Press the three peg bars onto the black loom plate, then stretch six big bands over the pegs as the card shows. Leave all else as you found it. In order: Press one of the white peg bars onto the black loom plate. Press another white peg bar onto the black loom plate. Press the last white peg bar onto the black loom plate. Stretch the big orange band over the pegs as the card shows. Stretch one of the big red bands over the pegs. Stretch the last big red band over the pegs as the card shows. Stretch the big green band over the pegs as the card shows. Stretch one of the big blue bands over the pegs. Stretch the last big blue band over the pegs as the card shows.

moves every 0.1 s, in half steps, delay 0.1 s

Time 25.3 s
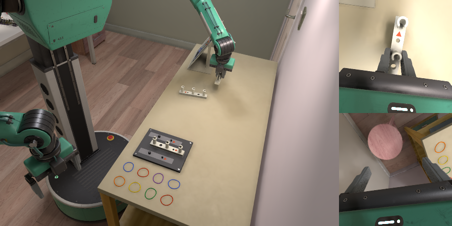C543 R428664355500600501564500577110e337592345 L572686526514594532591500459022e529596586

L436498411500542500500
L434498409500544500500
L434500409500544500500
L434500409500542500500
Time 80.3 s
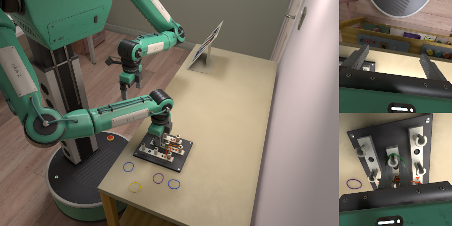C543 R498699422500600500538500593006e419629375 L467678473500600500538501593110e509645552

R500494497
R499496498
hold
hold
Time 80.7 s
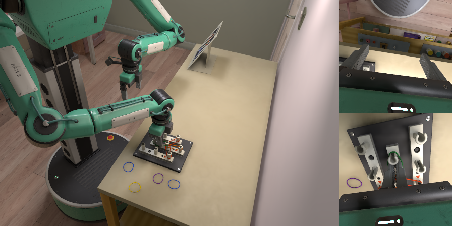C543 R498698422500600500538500593005e419629375 L467678473500600500538501593110e509645552

R500484500
R500468500
R496456498500498500500e505480484
R489452493500496500500
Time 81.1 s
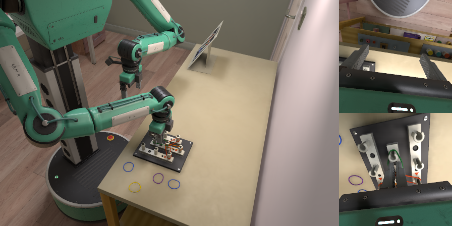C543 R498694422500600500537500593005e419628374 L467678473500600500538501593110e509645552

R468460475500482500500
R444476455500470500495
R427494438500462500500
R421504435500458500500
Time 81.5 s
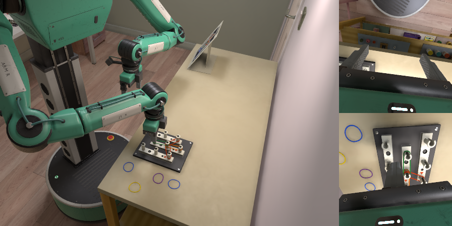C543 R491687415500600500522500597000e414624366 L467678473500600499538501593110e510645552

R425508439500460500500e430472448
R435506449500464500500
R448504459500470500500
R460504468501478502500
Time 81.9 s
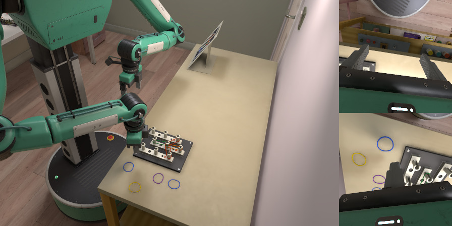C543 R474689401501600500491500600000e396617354 L467678472500600500538501593110e509645552

R473502478501486502500
R482500486498492501500
hold
hold
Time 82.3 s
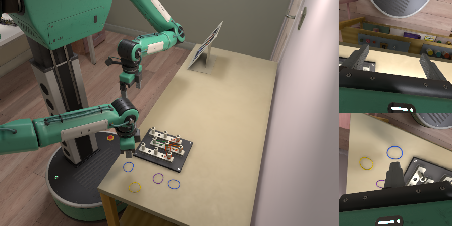C543 R470689398500600500484500599000e392616352 L467678472500600500538500593110e509645552

R498498501500500500500
hold
R498500501
R498510501
R496524501
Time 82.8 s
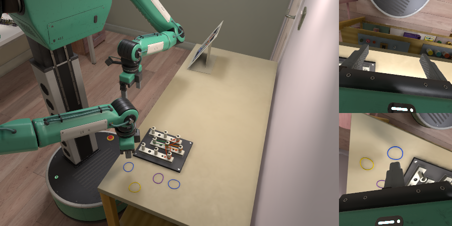C543 R470690398500600500484500599000e391616352 L467678472500600500538501593110e509645552

R493542501
R493556501500498500500
R494554502
R498544501
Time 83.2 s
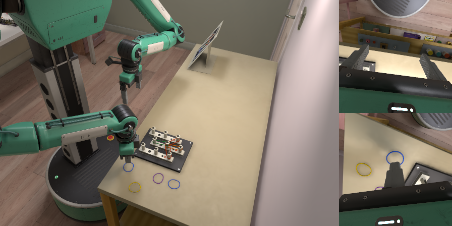C543 R469700398500600500483500599000e391621354 L467678472500600500538501593110e509645552

R498530501
R498518501
R498508501
R498502501500500500526
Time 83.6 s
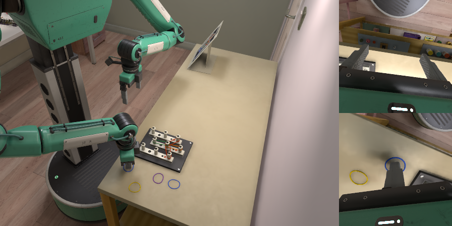C543 R469706398500600500483500599000e391622356 L467678472500600500538501593110e509645552

hold
hold
hold
hold
